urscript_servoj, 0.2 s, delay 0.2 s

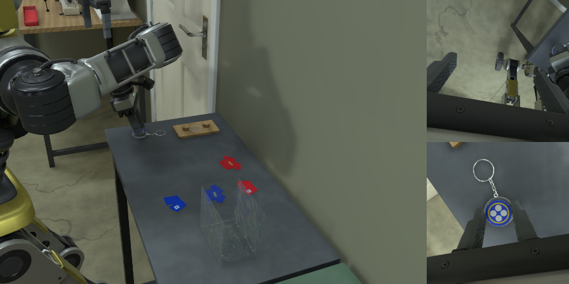R joints 95 -13 -118 82 -94 75 -46, 404 74 23, 24 -21 -95, -62 -78 1, 36. L joints -30 130 36 103 123 -82 34, 413 299 261, 0 0 -100, 0 -100 0, 110. Torso joints 403. Base. Camera -170 -888 672, 57 63 -53, 76 -65 4
servoj([1.6578, -0.2214, -2.0589, 1.4244, -1.6480, 1.3118, -0.8007]) # right
rq_move(171) # right
servoj([-0.5276, 2.2683, 0.6281, 1.8051, 2.1423, -1.4226, 0.5854]) # left
rq_move(0) # left
set_torso([0.403])
set_base([0.000, 0.000, 0.0000])

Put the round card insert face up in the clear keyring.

servoj([1.6405, -0.2185, -2.0579, 1.4229, -1.6670, 1.3141, -0.7967]) # right
rq_move(179) # right
servoj([-0.5306, 2.2678, 0.6266, 1.8082, 2.1393, -1.4181, 0.5869]) # left
set_torso([0.405])
